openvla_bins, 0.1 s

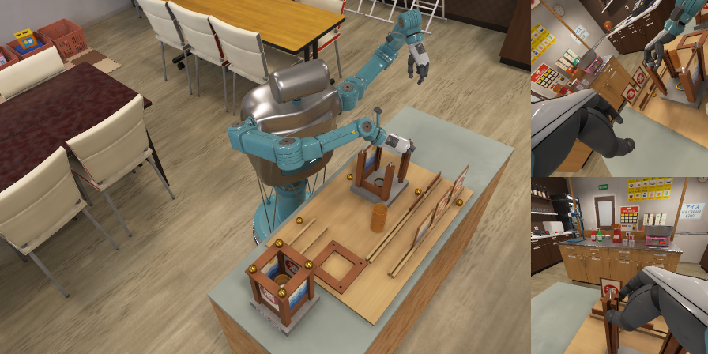R 527 -108 1499, 58 16 80, 68 44 -58, 8, tips 17 31 124, 17 63 125, 7 45 62. L 595 -391 1594, 9 68 72, -42 -63 65, 20, tips 15 -22 124, 15 -72 126, 6 -43 74. Base. Camera 2101, -10 -68 -73

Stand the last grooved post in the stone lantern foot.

128 128 129 128 128 128 0 128 128 128 128 128 128 128 128 128 128 128 128 128 128 128 55 128 128 128 128 128 128 128 128 128 128 128 128
